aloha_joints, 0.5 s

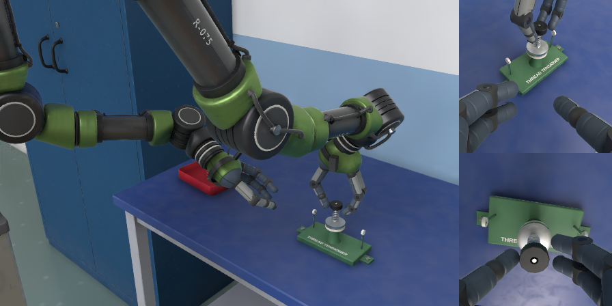R joints 0 26 57 37 -96 69, 591 -155 109, 1 -1 -100, 35 -94 1, 31, tips 0 -24 145, 12 23 146, -12 24 146. L joints -20 -6 87 63 -66 29, 480 -58 130, 60 -51 -62, -65 -76 0, 34, tips 0 26 145, 12 -25 147, -12 -25 147. Torso joints 816. Base. Camera -198 -751 708, 57 69 -44, 76 -65 -3
[-0.341, -0.107, 1.515, 1.103, -1.156, 0.498, 0.27, 0.000, 0.026, 0.145, 0.012, -0.025, 0.147, -0.012, -0.025, 0.147, -0.003, 0.449, 0.989, 0.647, -1.678, 1.209, 0.24, 0.000, -0.024, 0.145, 0.012, 0.023, 0.146, -0.012, 0.024, 0.146, 0.816, 0.000, 0.000, 0.000]

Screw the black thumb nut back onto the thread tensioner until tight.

[-0.342, -0.109, 1.518, 1.102, -1.155, 0.498, 0.27, 0.000, 0.026, 0.145, 0.012, -0.025, 0.147, -0.012, -0.025, 0.147, -0.005, 0.469, 0.958, 0.632, -1.724, 1.135, 0.15, 0.000, -0.017, 0.143, 0.012, 0.016, 0.146, -0.012, 0.017, 0.146, 0.816, 0.000, 0.000, 0.000]
